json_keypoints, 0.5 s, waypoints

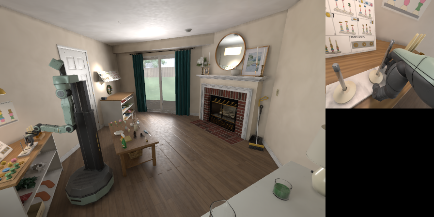R 227 -498 59, 30 -11 -95, -26 -97 3, 39, tips 19 16 138, 20 96 140, 8 52 90, -13 49 80. Base. Camera 1353 1292 853, -94 -16 -29, -15 99 -4
{"arm": {"points": [191.0, -484.9, 173.1, 234.7, -469.8, 58.5, 219.3, -526.9, 60.3], "thumb": [19.5, 16.0, 137.9], "index": [19.6, 96.1, 140.4], "middle": [8.1, 52.3, 89.8], "ring": [-13.2, 48.8, 79.5]}, "base": [0.0, 0.0, 0.000]}

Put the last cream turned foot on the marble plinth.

{"arm": {"points": [168.7, -407.7, 173.1, 211.9, -394.0, 58.6, 197.5, -447.7, 60.2], "thumb": [20.0, 19.1, 134.7], "index": [20.1, 93.4, 136.3], "middle": [8.1, 52.3, 89.9], "ring": [-13.2, 49.3, 78.9]}}
